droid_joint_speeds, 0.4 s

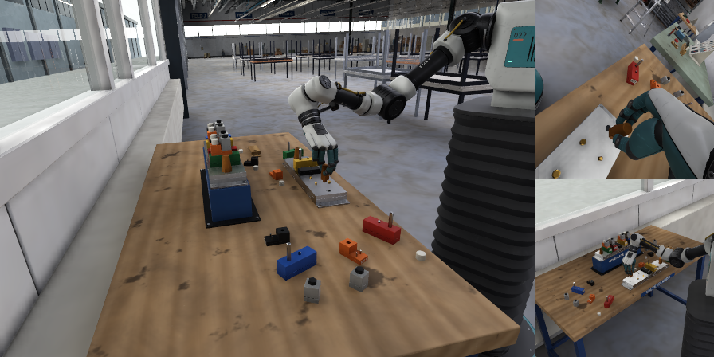R joints 41 25 66 57 -101 -73, 541 -336 975, 0 0 -100, 30 95 0, 14, tips 17 31 124, 24 60 125, 6 61 125, -10 43 56, -22 42 51. Torso joints 448. Base. Camera 1292 241 1327, -62 -69 -37, -73 68 -4

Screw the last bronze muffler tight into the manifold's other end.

[0.06, -0.08, -0.17, -0.07, -0.01, -0.22, 1.00, 0.000, 0.000, 0.000, 0.000, 0.000, 0.000, 0.000, 0.000, 0.000, 0.000, 0.000, 0.000, 0.000, 0.000, 0.000, 0.000, 0.000, 0.000, 0.000]
